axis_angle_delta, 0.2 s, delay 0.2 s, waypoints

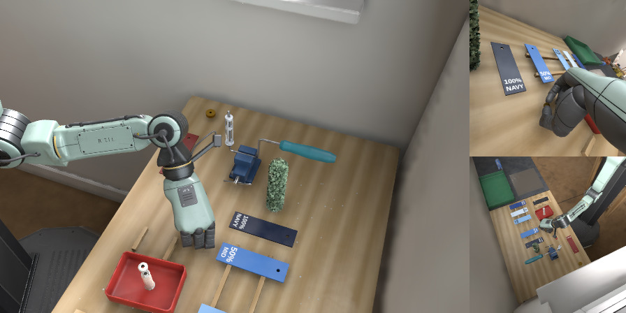R 560 -135 0, 0 0 -100, 26 -97 0, 2, tips 22 39 129, 25 68 132, 8 52 89, -13 48 79. Base. Camera 611 -632 859, 3 64 -76, 100 -6 -1

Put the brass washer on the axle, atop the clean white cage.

position: 0.0 0.0 0.9; rotation: -0.07 0.01 1.00 0.4; gripper: 0.0; thumb: 0.1 0.6 -0.2; index: 0.1 -0.5 -0.2; middle: 0.0 0.0 -0.7; ring: 0.0 0.0 -0.6
base: 0.0 0.0 0.0
